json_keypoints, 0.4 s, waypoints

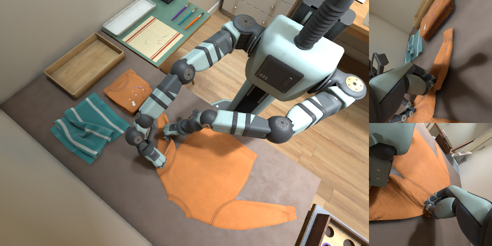R 632 -183 797, 1 3 -100, 4 100 3, 0, tips 13 42 101, 18 48 105, 2 44 103, -11 43 102. L 512 -223 805, 12 6 -99, -47 88 0, 0, tips 11 -47 99, 19 -45 105, 3 -50 107, -10 -40 103. Base. Camera 711 -55 1616, -33 -18 -93, -61 79 7
{"right": {"points": [631.1, -187.3, 917.4, 632.1, -193.3, 797.1, 632.8, -173.3, 797.8], "thumb": [13.1, 41.8, 101.2], "index": [18.2, 47.8, 105.3], "middle": [2.4, 44.2, 103.2], "ring": [-10.7, 42.6, 102.5]}, "left": {"points": [497.4, -230.0, 923.6, 507.5, -213.7, 804.7, 516.9, -231.4, 804.8], "thumb": [10.7, -46.7, 98.9], "index": [18.9, -44.6, 105.1], "middle": [2.8, -49.5, 107.1], "ring": [-10.2, -40.4, 102.8]}, "base": [0.0, 0.0, 0.000]}

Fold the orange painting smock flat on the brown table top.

{"right": {"points": [628.8, -174.3, 948.4, 630.2, -181.2, 828.1, 631.6, -161.3, 828.7], "thumb": [19.1, 72.1, 78.8], "index": [15.9, 22.6, 91.9], "middle": [4.1, 35.8, 99.1], "ring": [-10.7, 42.5, 102.5]}, "left": {"points": [496.7, -212.0, 964.2, 506.3, -195.8, 845.3, 514.9, -213.8, 845.2], "thumb": [18.4, -71.7, 79.8], "index": [15.3, -20.5, 90.6], "middle": [4.6, -32.1, 97.0], "ring": [-10.1, -40.0, 102.6]}, "base": [-0.2, 0.2, 0.000]}
